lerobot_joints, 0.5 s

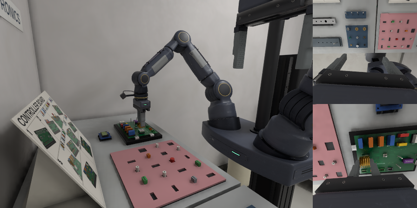R joints 9 31 7 98 -30 53 9, 476 -261 74, 0 0 -100, 10 -99 0, 29. L joints -11 4 -4 81 -20 98 4, 392 289 358, 0 0 -100, 0 -100 0, 110. Torso joints 530. Base. Camera 686 510 347, -35 -91 -21, -94 35 1
{"right_j1.pos": 9.2, "right_j2.pos": 31.1, "right_j3.pos": 6.8, "right_j4.pos": 98.5, "right_j5.pos": -29.8, "right_j6.pos": 53.2, "right_j7.pos": 9.4, "right_grip.pos": 26, "left_j1.pos": -10.7, "left_j2.pos": 3.7, "left_j3.pos": -4.0, "left_j4.pos": 80.7, "left_j5.pos": -19.8, "left_j6.pos": 97.6, "left_j7.pos": 4.4, "left_grip.pos": 100, "t1.pos": 530.2, "forward.pos": 0.0, "left.pos": 0.0, "turn_left.pos": 0.0}

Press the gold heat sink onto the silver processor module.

{"right_j1.pos": 9.9, "right_j2.pos": 32.1, "right_j3.pos": 6.2, "right_j4.pos": 99.0, "right_j5.pos": -30.4, "right_j6.pos": 51.5, "right_j7.pos": 9.2, "right_grip.pos": 0, "left_j1.pos": -10.7, "left_j2.pos": 3.7, "left_j3.pos": -4.0, "left_j4.pos": 80.7, "left_j5.pos": -19.8, "left_j6.pos": 97.6, "left_j7.pos": 4.4, "left_grip.pos": 100, "t1.pos": 530.3, "forward.pos": 0.0, "left.pos": -0.1, "turn_left.pos": 0.0}
